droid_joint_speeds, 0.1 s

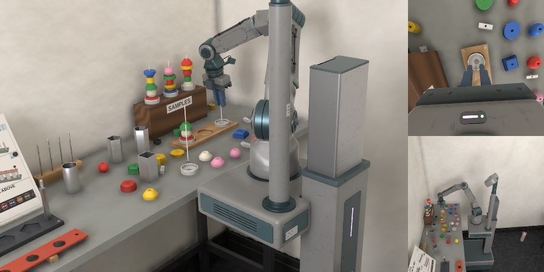R joints -115 -50 -120 97 -58 66 106, 539 -269 103, -1 -18 -98, -100 3 1, 16. Torso joints 498. Base. Camera -842 1128 789, 67 -63 -39, -70 -71 -5

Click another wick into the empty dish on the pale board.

[0.00, 0.00, 0.00, 0.00, 0.00, 0.00, 0.00, 0.70, 0.000, 0.000, 0.000, 0.00]
